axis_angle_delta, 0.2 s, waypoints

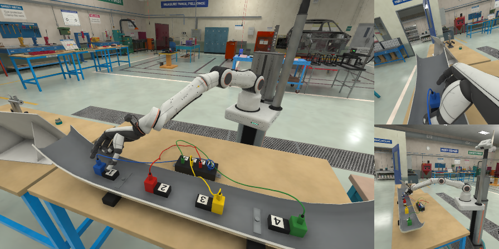R 998 -250 102, 73 1 -68, 2 -100 1, 67, tips 21 4 176, 21 124 178, 9 62 105, -14 57 94, -31 56 85. Base. Camera 1200 372 580, -68 -55 -48, -63 77 2

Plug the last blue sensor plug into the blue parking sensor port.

position: -1.3 0.1 1.5; gripper: 6.5; thumb: 0.0 0.1 0.0; index: 0.0 0.0 0.0; middle: 0.0 0.0 0.0; little: 0.0 0.0 0.0
base: 0.0 0.0 0.0
